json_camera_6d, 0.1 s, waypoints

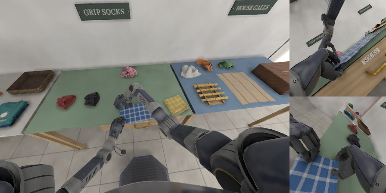R -179 87 757, -3 61 79, -100 -2 -3, 39, tips 15 20 124, 21 74 126, 4 74 125, -12 75 122, -28 76 109. L -159 198 730, 20 -20 96, -17 96 23, 25, tips 15 -30 124, 21 -70 126, 4 -71 125, -12 -67 122, -28 -67 109. Base. Camera 1492, 0 -61 -79
{"right": {"position": [-0.179, 0.087, 0.757], "rotation": [0.006, 0.788, -0.615, -0.999, -0.016, -0.030], "gripper": 0.039, "thumb": [0.015, 0.020, 0.124], "index": [0.021, 0.074, 0.126], "middle": [0.004, 0.074, 0.125], "ring": [-0.012, 0.075, 0.122], "little": [-0.028, 0.076, 0.109]}, "left": {"position": [-0.159, 0.198, 0.730], "rotation": [0.964, 0.213, -0.158, -0.173, 0.957, 0.232], "gripper": 0.025, "thumb": [0.015, -0.030, 0.124], "index": [0.021, -0.070, 0.126], "middle": [0.004, -0.071, 0.125], "ring": [-0.012, -0.067, 0.122], "little": [-0.028, -0.067, 0.109]}, "base": [0.000, 0.000, 0.000]}

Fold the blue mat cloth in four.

{"right": {"position": [-0.181, 0.091, 0.759], "rotation": [0.015, 0.788, -0.616, -0.999, -0.008, -0.035], "gripper": 0.040, "thumb": [0.015, 0.019, 0.124], "index": [0.021, 0.074, 0.126], "middle": [0.004, 0.074, 0.125], "ring": [-0.012, 0.075, 0.122], "little": [-0.028, 0.076, 0.109]}, "left": {"position": [-0.160, 0.195, 0.729], "rotation": [0.964, 0.210, -0.161, -0.175, 0.962, 0.210], "gripper": 0.015, "thumb": [0.015, -0.031, 0.124], "index": [0.021, -0.064, 0.126], "middle": [0.004, -0.066, 0.125], "ring": [-0.012, -0.064, 0.121], "little": [-0.028, -0.066, 0.109]}, "base": [0.000, 0.000, 0.000]}
